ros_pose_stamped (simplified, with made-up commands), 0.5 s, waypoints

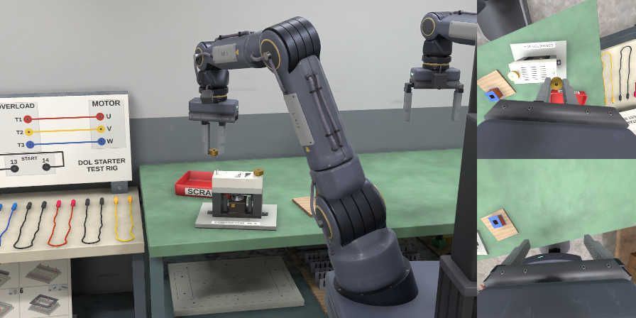R 450 -76 238, 0 0 -100, 0 -100 0, 110. L 372 471 175, 0 0 -100, 25 97 0, 23. Base. Camera -1059 454 577, 96 -3 -29, -3 -100 0
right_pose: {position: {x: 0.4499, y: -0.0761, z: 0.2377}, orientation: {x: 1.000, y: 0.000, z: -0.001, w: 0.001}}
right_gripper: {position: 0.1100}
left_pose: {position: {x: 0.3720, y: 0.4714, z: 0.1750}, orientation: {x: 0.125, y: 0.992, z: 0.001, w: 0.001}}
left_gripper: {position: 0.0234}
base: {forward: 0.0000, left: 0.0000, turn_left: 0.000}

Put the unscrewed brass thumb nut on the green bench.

right_pose: {position: {x: 0.4501, y: -0.0761, z: 0.2376}, orientation: {x: 1.000, y: 0.000, z: 0.000, w: 0.000}}
left_pose: {position: {x: 0.3908, y: 0.5216, z: 0.1332}, orientation: {x: 0.592, y: 0.806, z: -0.002, w: -0.001}}
left_gripper: {position: 0.0005}
